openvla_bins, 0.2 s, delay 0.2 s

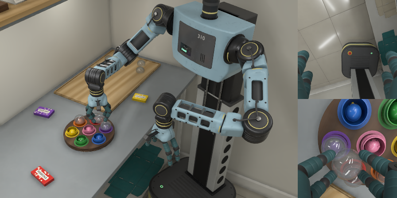R -225 82 1512, -1 80 60, -98 11 -17, 34, tips 19 -25 130, 19 25 131, -19 24 131, -19 -25 130. L 51 198 1276, -2 80 59, -64 -47 61, 112, tips 19 66 131, 19 -66 131, -19 -66 131, -19 66 131. Base. Camera 1051, 2 -80 -59

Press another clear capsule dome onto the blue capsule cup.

129 136 117 128 128 128 43 128 128 128 128 128 128 128 128 128 128 128 128 128 128 128 128 128 128 255 128 128 128 128 128 128 128 128 128 128 128 128 128 128 128
